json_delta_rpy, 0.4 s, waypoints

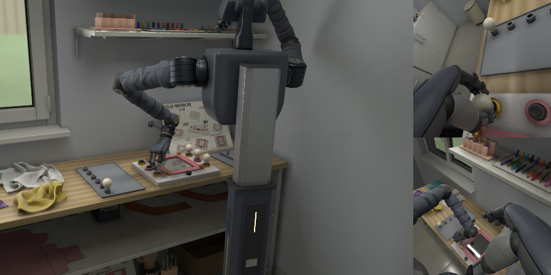R 290 -27 1458, -33 38 -87, 76 65 0, 96, tips 15 -12 123, 21 106 124, 4 106 125, -13 107 122, -28 104 102. L 337 271 832, 0 0 -100, 74 -67 0, 27, tips 19 -26 124, 24 -67 125, 6 -69 126, -10 -41 57, -22 -41 51. Base. Camera -1413 619 1503, 91 -30 -28, -30 -95 5

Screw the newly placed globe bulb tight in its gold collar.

{"right": {"position": {"x": -1.9, "y": -1.8, "z": 0.4}, "rotation": {"roll": 0.1, "pitch": 0.0, "yaw": -0.3}, "thumb": {"thumb_x": 0.0, "thumb_y": 0.1, "thumb_z": 0.0}}, "left": {"position": {"x": -3.0, "y": -3.0, "z": 2.2}, "rotation": {"roll": 0.1, "pitch": 0.1, "yaw": -15.7}, "grip": 0.31, "thumb": {"thumb_x": 2.2, "thumb_y": 1.5, "thumb_z": 0.1}, "index": {"index_x": 0.2, "index_y": -2.3, "index_z": -0.6}, "middle": {"middle_x": -0.3, "middle_y": -3.6, "middle_z": 0.1}, "ring": {"ring_x": 1.0, "ring_y": 0.0, "ring_z": 1.0}, "little": {"little_x": 0.4, "little_y": 0.4, "little_z": 0.3}}, "base": {"forward": -0.1, "left": 0.0, "turn_left": -0.1}}
